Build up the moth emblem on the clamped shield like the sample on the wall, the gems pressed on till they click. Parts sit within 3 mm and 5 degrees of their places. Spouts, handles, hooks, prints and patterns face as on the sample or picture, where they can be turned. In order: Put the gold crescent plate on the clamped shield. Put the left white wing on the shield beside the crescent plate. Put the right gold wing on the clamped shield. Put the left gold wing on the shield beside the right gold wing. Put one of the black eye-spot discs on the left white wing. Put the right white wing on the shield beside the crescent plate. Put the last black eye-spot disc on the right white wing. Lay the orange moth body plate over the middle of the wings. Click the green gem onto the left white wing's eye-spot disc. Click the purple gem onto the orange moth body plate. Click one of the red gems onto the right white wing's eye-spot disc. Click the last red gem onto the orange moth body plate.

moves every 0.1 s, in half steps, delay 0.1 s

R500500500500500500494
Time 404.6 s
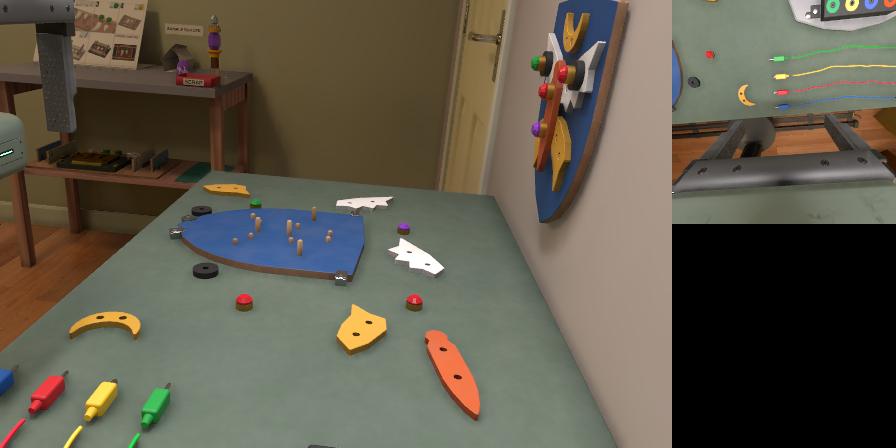C521 R443528354500600500489500401110e387432414

R500508507
R500520516500500500484
R503544534500498500500
R504568553500498500480
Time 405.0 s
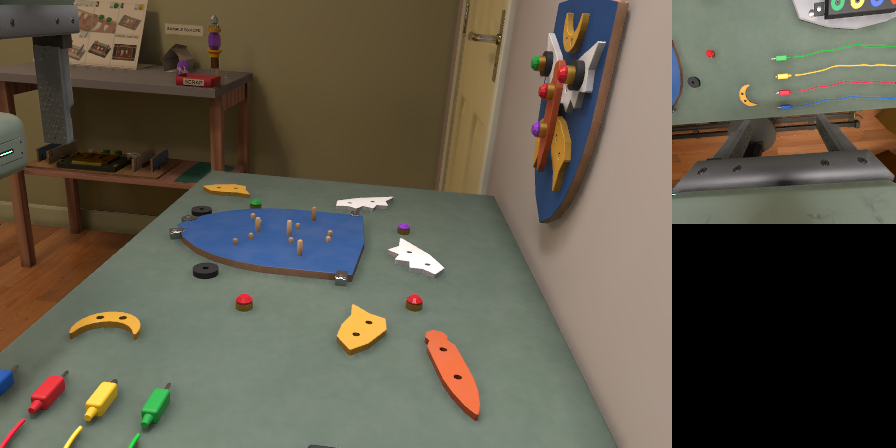C521 R444531357500600500489500401087e387432415

R505586568500498500500
R504594572500498500481
R505598575500498500500
R504598576500498500487
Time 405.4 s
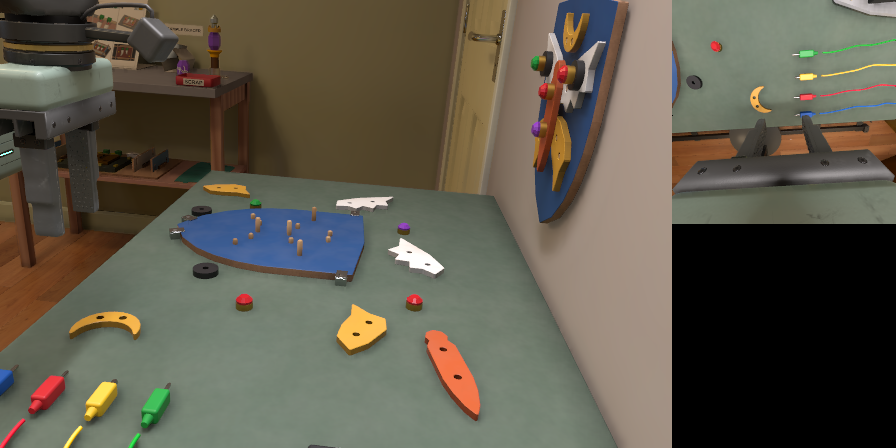C521 R445551372500600500491500400048e391433417

R504594569500498500500
R504592560500498500500
R503576543
R500552523
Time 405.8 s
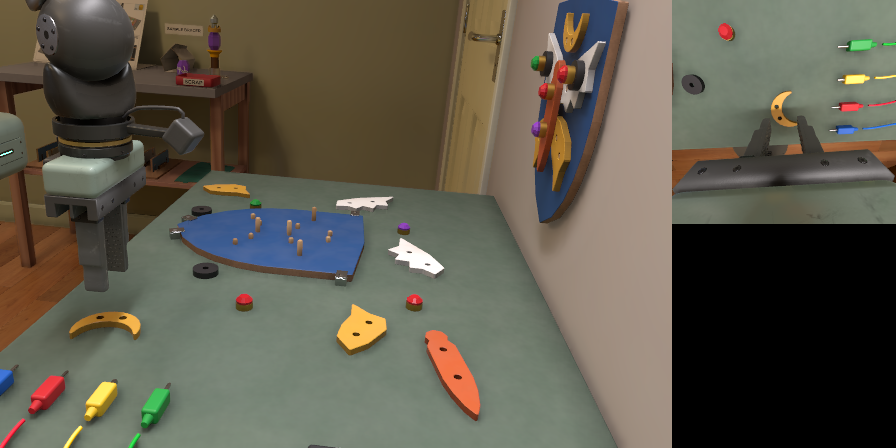C521 R446571386500600500492500400035e400439417

R500528507
R499512502500500500497
hold
R500498500
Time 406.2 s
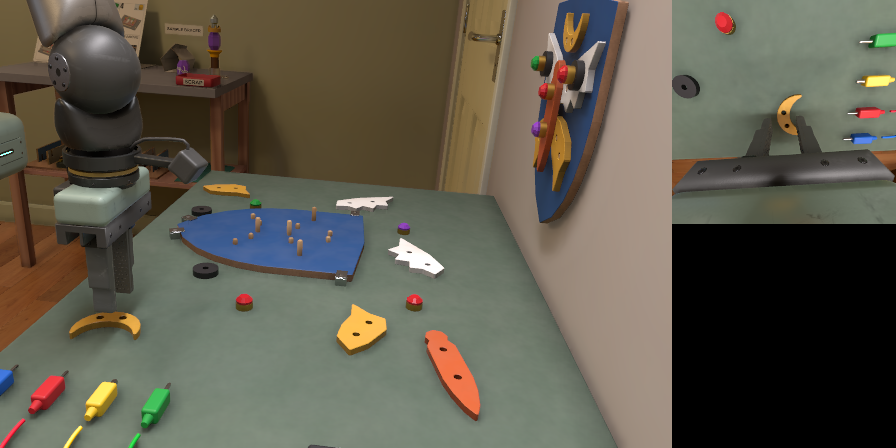C521 R446577388500600500492500400032e405443416

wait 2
R500502500
R500510500
R500518500
R500522500
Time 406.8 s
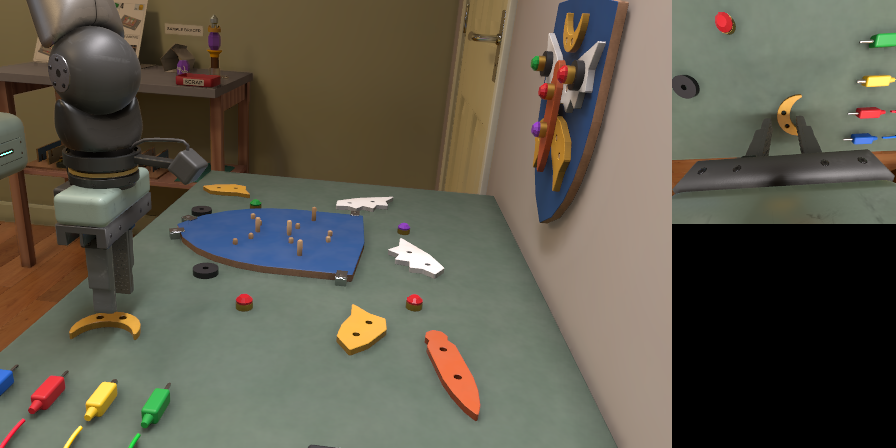C521 R446578388500600500492500400032e405443416

R500524500
R501520498
R501514498
hold
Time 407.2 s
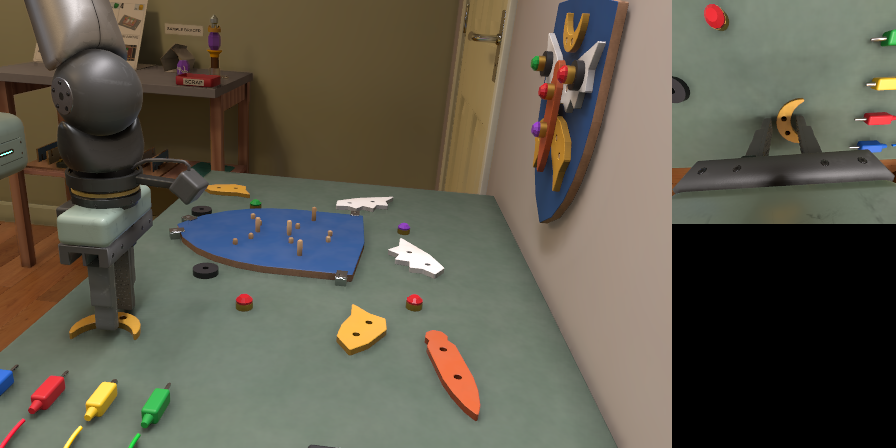C521 R446582388500600500492500400032e407446415

R500502500
R500500500500500500467
hold
hold
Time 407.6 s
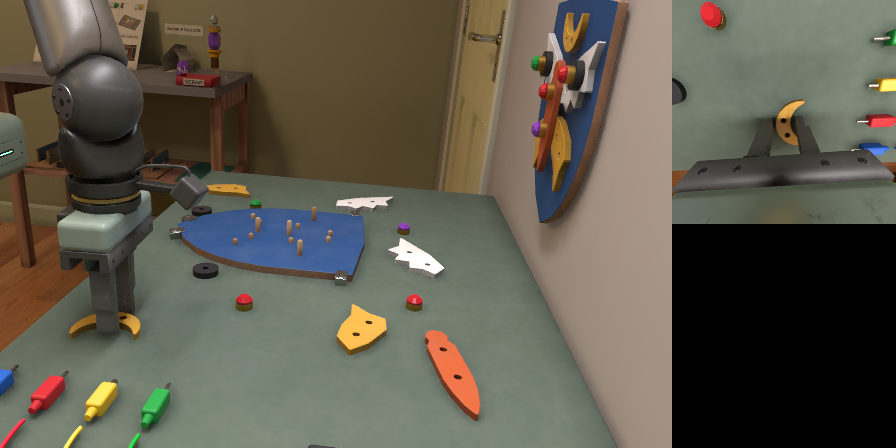C521 R446583388500600500492500400020e408447414

hold
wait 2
R500484500500500500509
R502466504500498500500
R513450517500490500500
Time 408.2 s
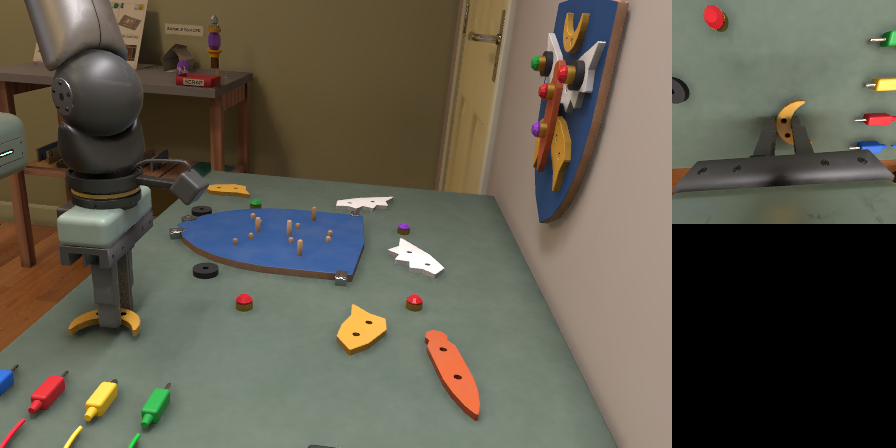C521 R446581388500600500493500400020e407446415

R530444531500478500500
R551458555500464500500
R567482576502452501500
R578496589502444501500
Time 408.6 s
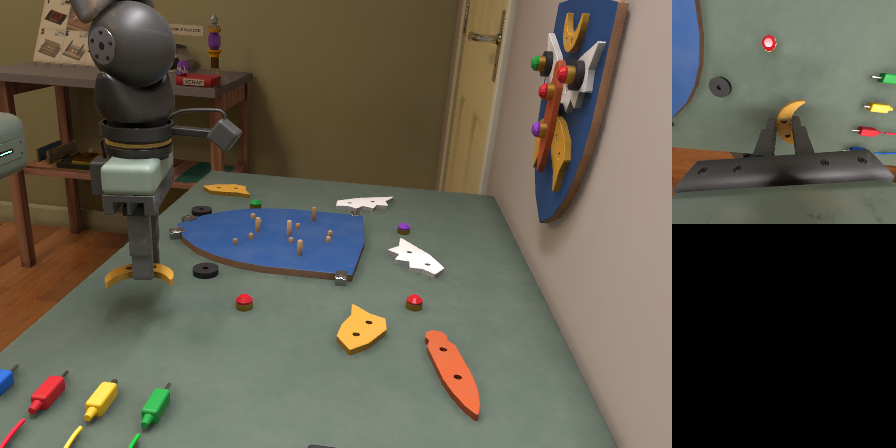C521 R454571397500600500513500401021e404441421

R581500591500442500500
R581502591500442500500
R581500591500442500500
R580500590501442498500
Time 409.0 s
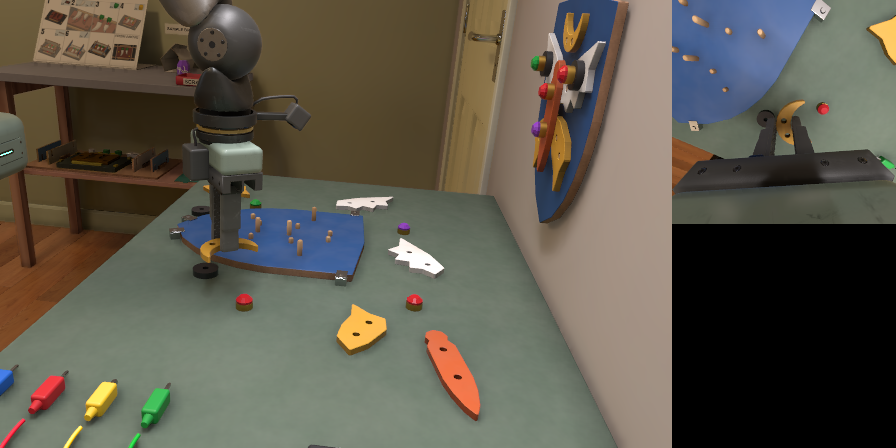C521 R472571417499600500555501416021e411445427

R580500590501442498500
R581500591500442500500
R580502590500442500500
R573508582501448498500
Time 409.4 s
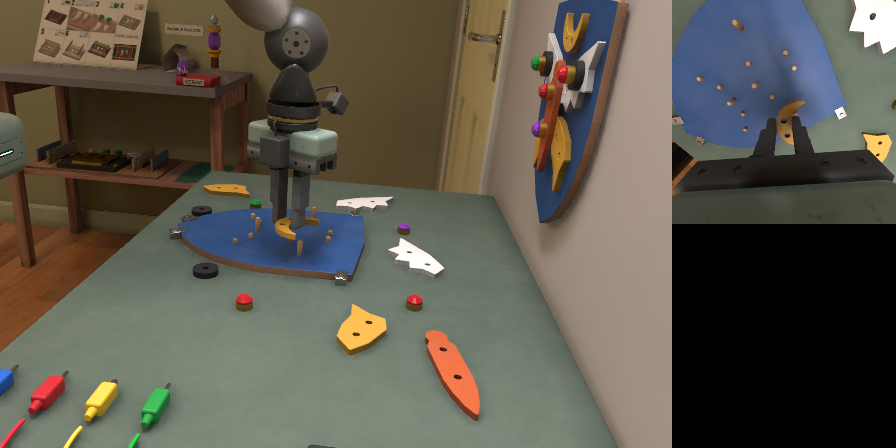C521 R490571437499600500586501448021e420453433

R560512567501456498500
R541520545501472498500
R520524521501486498500
R508516507
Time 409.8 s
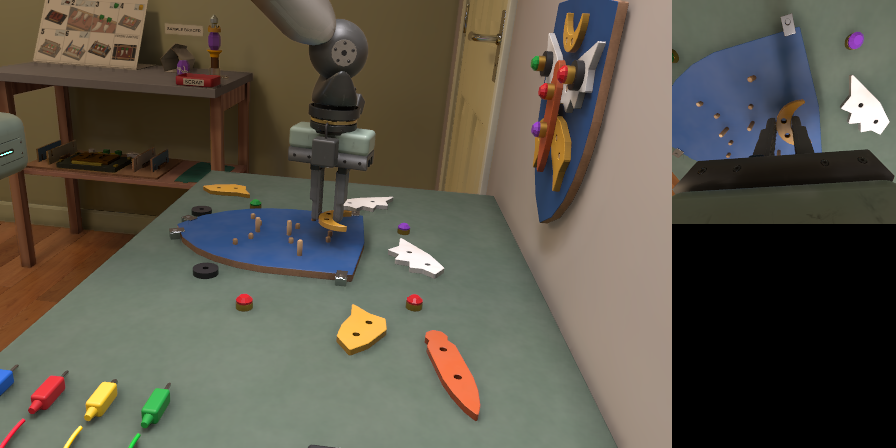C521 R501575449500600500597500474021e428463438

hold
hold
hold
R498504499500500500504
R498508499
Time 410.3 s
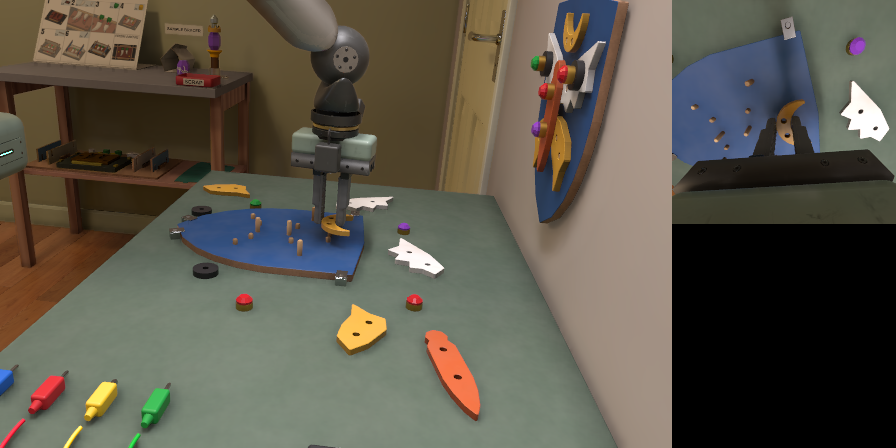C521 R502576450500600500597500475021e429465438

R498512499
R500514500
R500514500
R501512498
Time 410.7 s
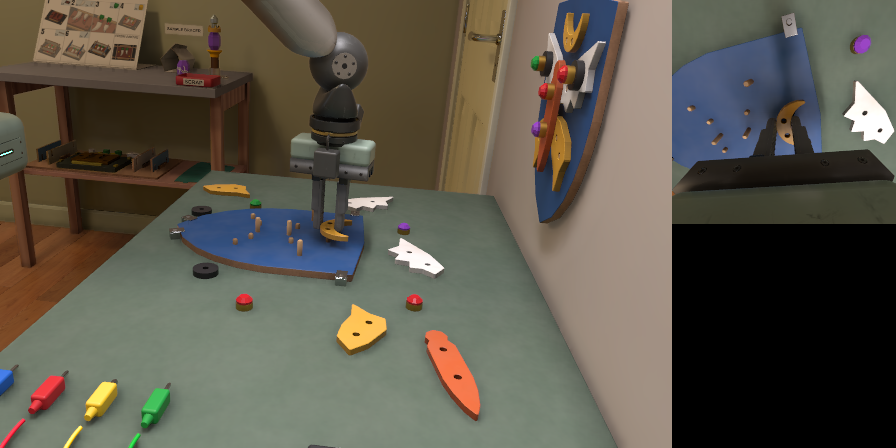C521 R501578450500600500597500475020e429466438

R501510498
R500512500500498500500
hold
hold
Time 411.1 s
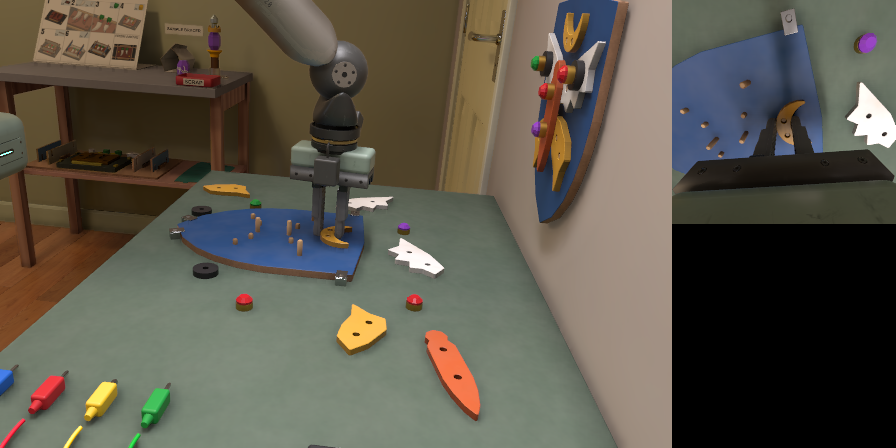C521 R502581450500600500597500476020e430467438

R500502500500502500510
R500502500500502500508
hold
hold
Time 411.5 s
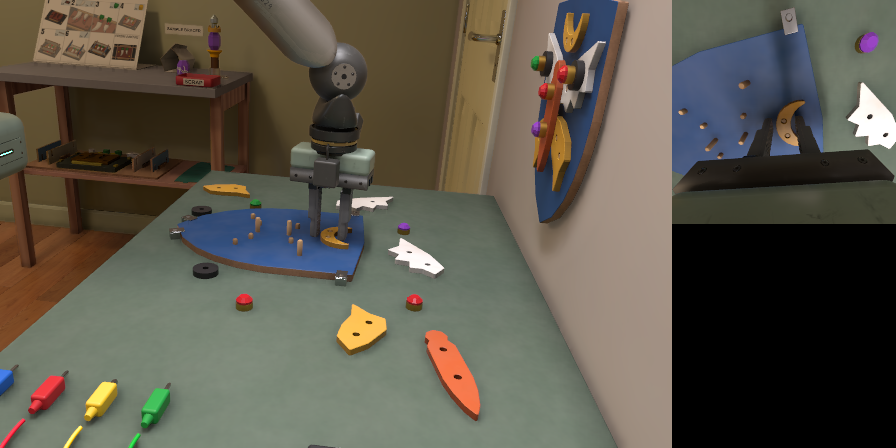C521 R502581450500600500597500475028e430467438

R500496500
R500482500500498500500
R505466499500494500509
R524456491498480499500
